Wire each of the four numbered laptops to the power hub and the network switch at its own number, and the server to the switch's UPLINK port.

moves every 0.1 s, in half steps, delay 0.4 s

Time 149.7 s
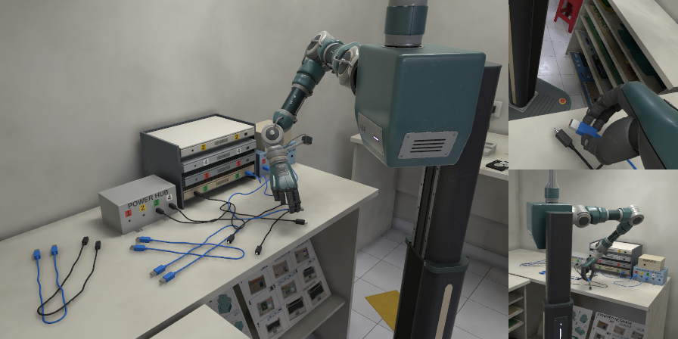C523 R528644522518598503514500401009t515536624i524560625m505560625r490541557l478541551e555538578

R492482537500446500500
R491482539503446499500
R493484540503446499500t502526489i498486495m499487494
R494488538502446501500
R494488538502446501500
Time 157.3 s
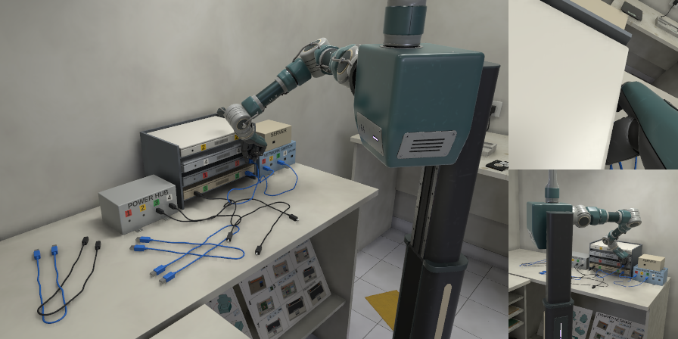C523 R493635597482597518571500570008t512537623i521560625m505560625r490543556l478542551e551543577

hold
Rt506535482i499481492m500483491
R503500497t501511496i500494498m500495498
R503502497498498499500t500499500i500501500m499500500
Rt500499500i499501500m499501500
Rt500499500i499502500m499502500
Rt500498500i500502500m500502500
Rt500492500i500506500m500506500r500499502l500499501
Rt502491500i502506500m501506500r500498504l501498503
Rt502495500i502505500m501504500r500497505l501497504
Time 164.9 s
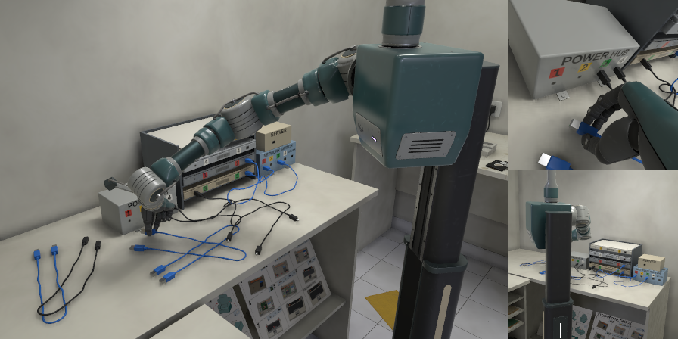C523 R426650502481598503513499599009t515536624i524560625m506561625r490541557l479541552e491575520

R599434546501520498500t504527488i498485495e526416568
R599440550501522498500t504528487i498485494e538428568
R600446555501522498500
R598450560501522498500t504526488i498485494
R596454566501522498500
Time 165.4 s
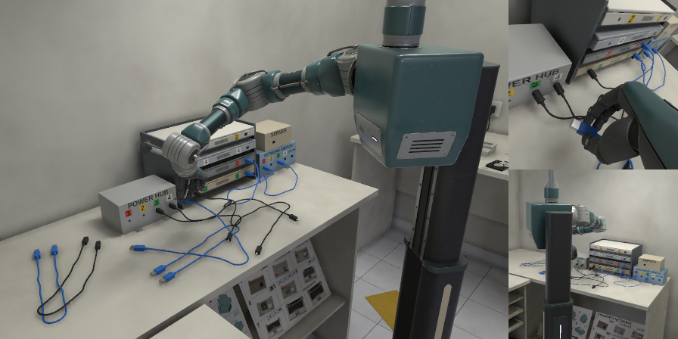C523 R450630511480598505525500597009t514536624i523560625m506561625r490543556l478542551e499562543

R595460570500524500500
R593468575500524500500t503525489i498486495m500488494
R591476581501522498500
R587484586501522498500t503522491i498488496m500489495
R581492591500520500500t502517494i498491497m499492497
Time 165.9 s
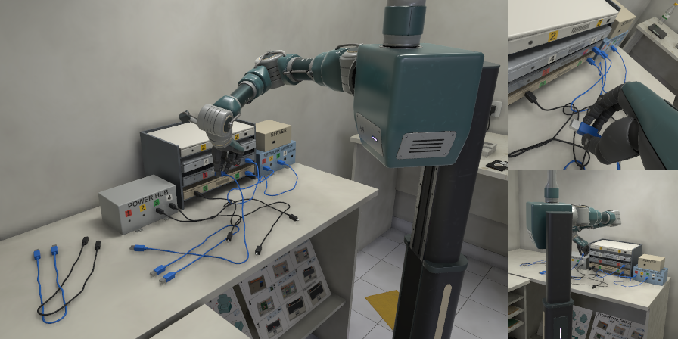C523 R476617528482598509544500590009t515536624i524560625m506561625r490543556l478542551e514550562

R575502597500518500500
R569512601502518501500t502516494
R559520600502516501500
R544528595500512500500t502518493m500492496e577486503
R528532579500510500500t502522491i498488495m500490495
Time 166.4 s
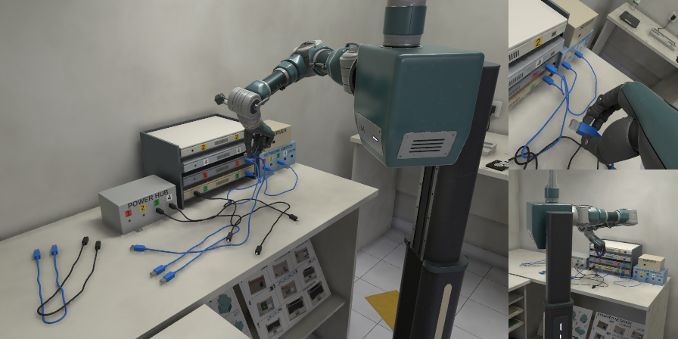C523 R499612551484598512561501579010t515536624i524560625m506561625r490543556l478542551e544544576

R513532557502506501500t503526489i498486494m499488494
R502522532503504499500t503528488i497485494m499487494
R499510510t504529487
Rt503526488i497487495m500488494
Rt503520492i499489496m500491496
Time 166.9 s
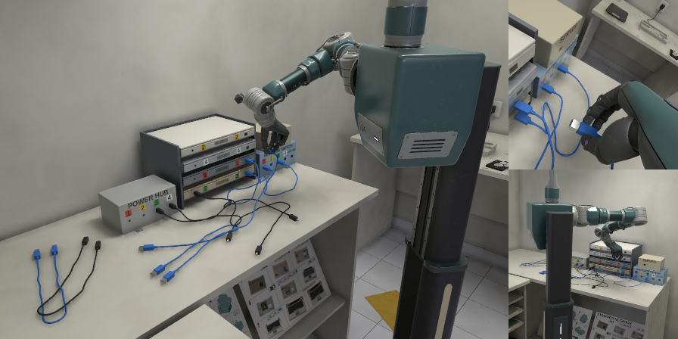C523 R512619576485598514570501571009t515536624i524560625m507560624r490543556l478542551e568539578

hold
R494498504m499491496
R485500514t502520492i498490496
R473502525499502502500
R463502536499504502500
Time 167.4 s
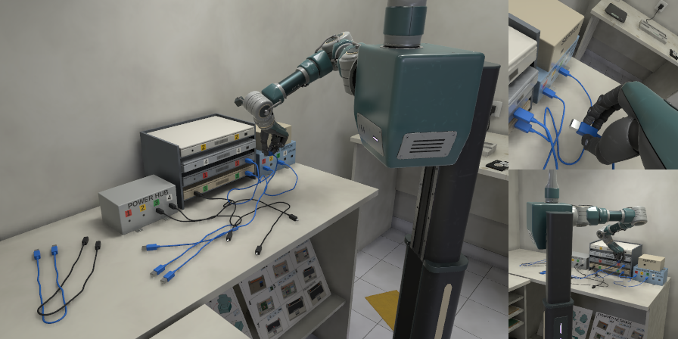C523 R511622579486598515571500571009t515536624i523560625m507560624r490543556l478542551e568539578

R459500539
R463500534502502501500
R470500526502502501500t502521492i498488496m499490496
R481500519
R490498511
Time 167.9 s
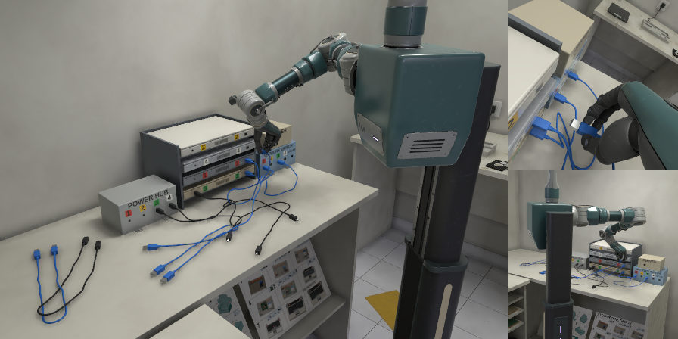C523 R505622586486598514572500569010t515536624i523560625m506560624r490543556l478542551e564539579

R494498506
R497498503
R497498501t502521492i499489496m500491496
R497498503t502520492
R497498503
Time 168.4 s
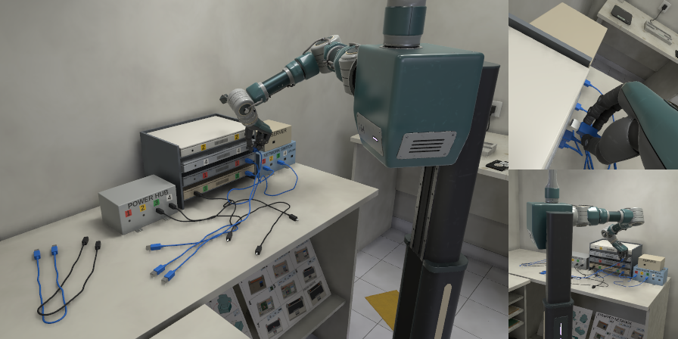C523 R498623592486598515573500569010t515536624i523560625m506560625r490543556l478542551e559541578

R497498503
R494498504t503523491i498488496m500490495
Rt504525489i498487495m499488494
R495498503t505528487i498486494m499487493
Rt505528488m499487494
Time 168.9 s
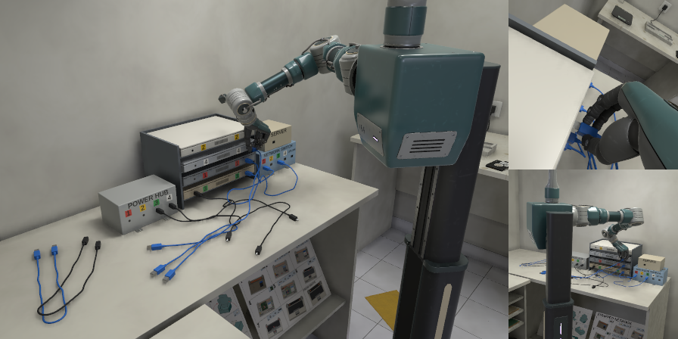C523 R497623593486598515573500568010t514536624i524560625m506560625r490543556l478542551e558541578

Rt505528487
Rt505529486i497486494m500486493
Rt505529487m500487494
R496498501t508540478i496479491m499480490
R492498504t509544473i496477489m498478488
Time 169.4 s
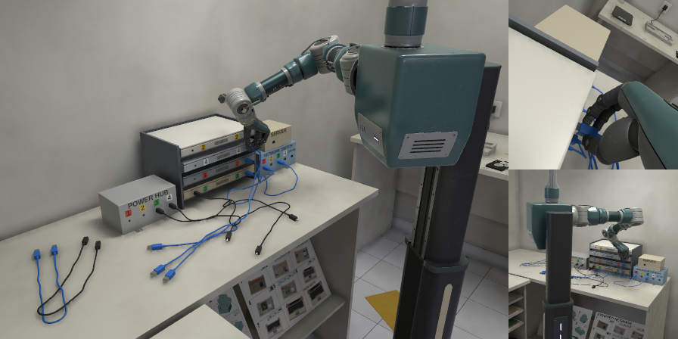C523 R497623594486598515573500569009t513536624i524559625m506560624r490543556l478542551e558541578

R487498506t509545472i496476489m499477488
R482498511501500503500m500477487
R475496513i495476488
R471496511501498504500t511545472
R467498510t510545471m499477488
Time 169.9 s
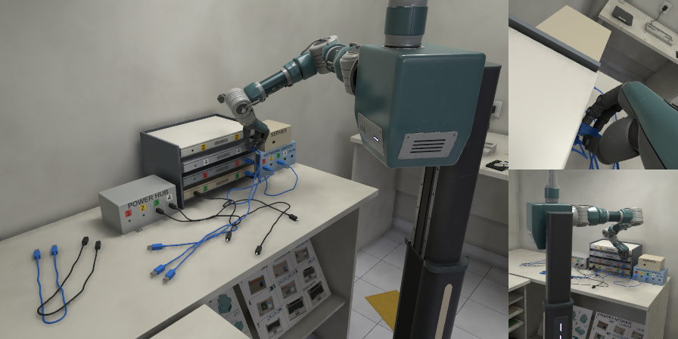C523 R496623595486598515573500568008t513536624i525559625m505560624r490543556l478542551e557541578

R463496509502498507500
R462496506
R463496504502496507500
R465496503
hold
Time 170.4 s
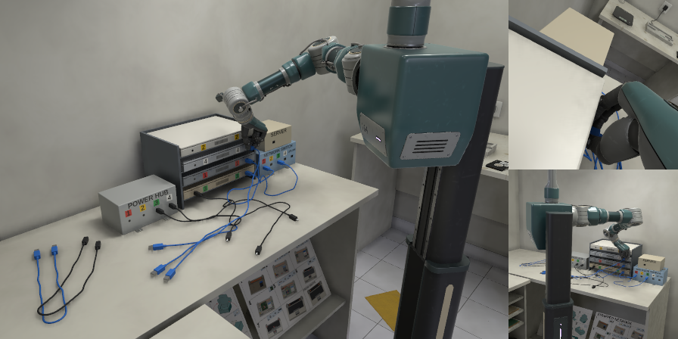C523 R494622597486598515573500568008t510537623i522560625m505561624r490543556l478542551e555542578

hold
R471496505
hold
R480498502501496504500
R499502497499498502500
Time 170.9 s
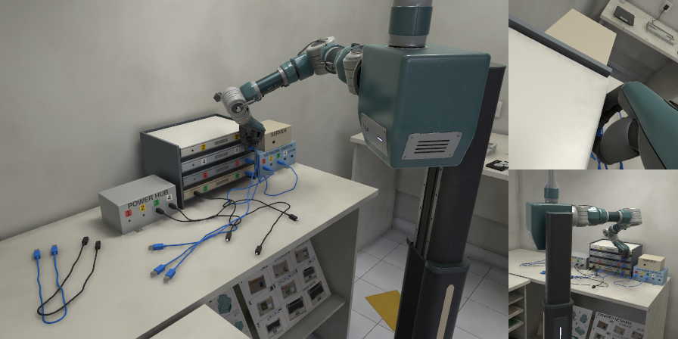C523 R492622597486598515573500568008t509538623i521560625m504561625r490543556l478542551e553542578

R508502494500498500500
hold
hold
hold
Rt505526489i499487495m500488494
R499500497t499500500i499500500m500499500
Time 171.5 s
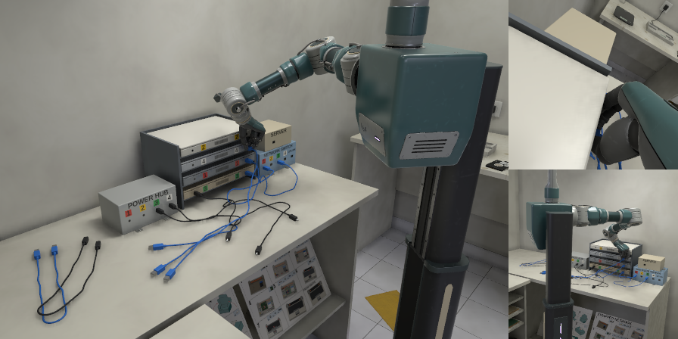C523 R493623597486598515573500568008t511537623i522560625m505561625r490543556l478542551e554542578

Rt500499500i500501500m500501500
Rt500499500i499502500m500502500
R501502496t500499499i500502500m500502500
R504500493t500498499i500503500m500502500
R512490477t502492500i501506500m500506500r500498504l500499503
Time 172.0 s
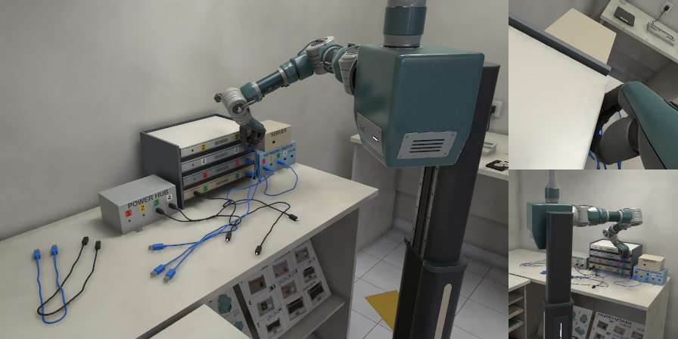C523 R493623597486598515573500568010t511536624i523560625m505561625r490543556l478542551e555542578

R517478457500498500500t503493501i501506500m501506500r500499504
R512468428500492500500r500498507l501498506
R500464405500484500500t502498501m501500500r500500504l500499504
R484468396498474499500i500499500m501497500r500500504l500500503
R475476392498468499500i500497500r500500502l500500502
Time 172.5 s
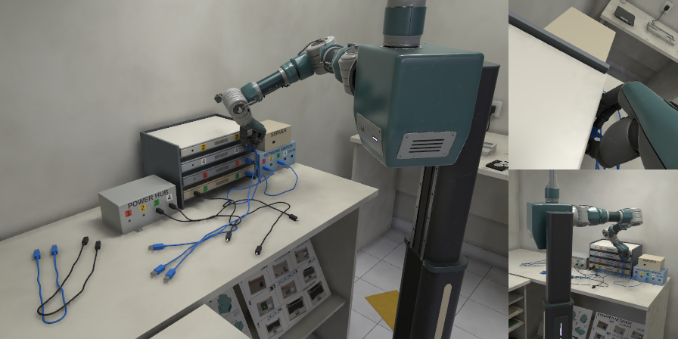C523 R494622595486598515573500569018t511532623i523565625m505565625r490543556l478542551e556541578

R470482395498462499500r500500502
R467488398498460499500
R463492403497458501500r500500501l501500501
R464496406497456501500r500499501e447506489
R463500409498454499500l501500501e446504486
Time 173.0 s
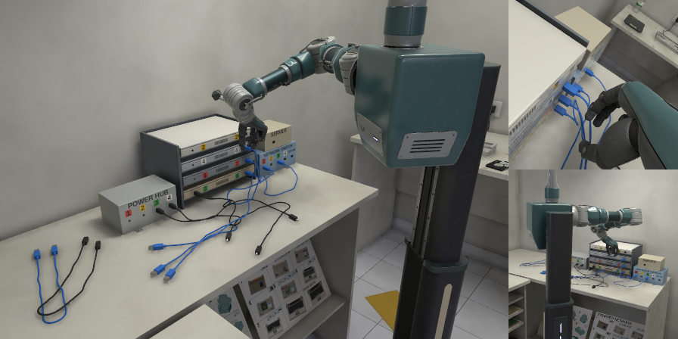C523 R492614570483598512559501581026t514527624i523568625m506567625r490541563l478540557e553542578

R462502411498454499500r500499501e445508482
R462508411498452499500l500499501e448512480
R462510413497452501500e450508479
R463514416497452501500
R460516417497452501500
